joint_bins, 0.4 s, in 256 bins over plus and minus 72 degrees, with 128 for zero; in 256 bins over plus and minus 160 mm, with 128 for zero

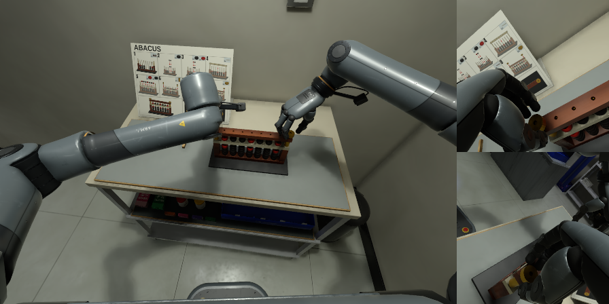R joints 55 66 -50 93 117 -80 -72, 552 -212 183, 2 0 -100, -27 96 0, 29, tips 17 24 124, 26 69 125, 6 70 125, -13 40 67. L joints 56 42 -63 111 33 -82 74, 590 24 184, 0 -1 -100, -100 4 0, 29, tips 17 -24 124, 26 -69 124, 6 -70 125, -13 -40 66. Torso joints 686. Camera 125 -2 634, 61 -2 -79, -3 -100 0

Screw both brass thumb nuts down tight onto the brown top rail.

139 109 124 107 123 91 83 77 128 128 128 128 128 128 128 128 128 128 128 128 131 106 129 111 121 89 172 77 128 128 128 128 128 128 128 128 128 128 128 128 128
